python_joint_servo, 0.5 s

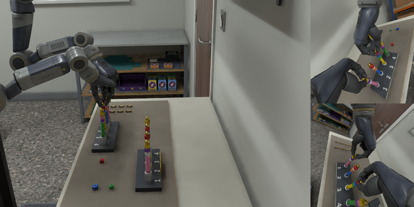R joints 14 5 -33 101 24 -74 -34, 413 -28 939, 0 0 -100, 60 80 0, 4, tips 15 37 124, 24 55 125, 7 58 125, -10 40 60, -21 40 55. L joints 43 -4 -51 108 14 -72 -29, 412 84 940, 1 1 -100, -81 59 0, 4, tips 15 -37 124, 24 -55 125, 7 -57 125, -9 -40 60, -21 -40 54. Torso joints 729. Base. Camera 631 -1271 1462, -1 92 -39, 100 0 -3
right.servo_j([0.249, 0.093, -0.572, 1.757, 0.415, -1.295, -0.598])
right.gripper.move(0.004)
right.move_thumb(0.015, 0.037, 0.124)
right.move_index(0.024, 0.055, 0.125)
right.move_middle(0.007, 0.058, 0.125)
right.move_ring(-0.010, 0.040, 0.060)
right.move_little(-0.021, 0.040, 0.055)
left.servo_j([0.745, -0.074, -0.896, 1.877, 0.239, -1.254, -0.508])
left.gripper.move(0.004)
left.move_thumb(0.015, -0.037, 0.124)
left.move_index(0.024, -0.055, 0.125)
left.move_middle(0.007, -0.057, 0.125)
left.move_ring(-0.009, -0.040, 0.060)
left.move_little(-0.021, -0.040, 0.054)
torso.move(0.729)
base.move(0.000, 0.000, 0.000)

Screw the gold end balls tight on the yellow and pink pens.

right.servo_j([0.050, 0.039, -0.713, 1.806, -0.353, -1.312, 0.642])
right.gripper.move(0.000)
right.move_thumb(0.017, 0.051, 0.119)
right.move_index(0.023, 0.049, 0.123)
right.move_middle(0.006, 0.050, 0.122)
right.move_ring(-0.010, 0.042, 0.057)
right.move_little(-0.021, 0.042, 0.051)
left.servo_j([0.694, 0.372, -0.947, 1.568, 0.915, -1.553, -1.197])
left.gripper.move(0.000)
left.move_thumb(0.016, -0.050, 0.120)
left.move_index(0.022, -0.049, 0.123)
left.move_middle(0.006, -0.051, 0.122)
left.move_ring(-0.010, -0.041, 0.057)
left.move_little(-0.021, -0.041, 0.051)
